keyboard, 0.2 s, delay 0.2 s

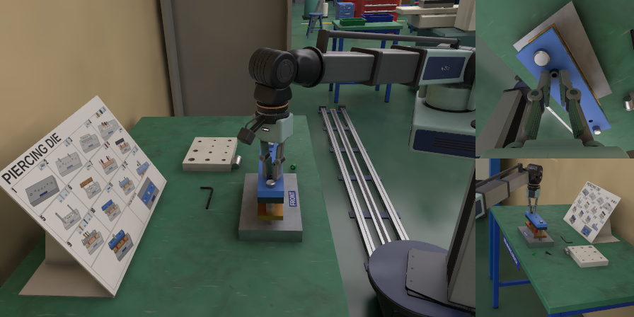R 59 410 718, 0 100 0, -82 0 57, 12. Base. Camera 556, -2 46 89, 100 4 0

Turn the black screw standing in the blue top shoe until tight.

> a2 w2 q21 z15
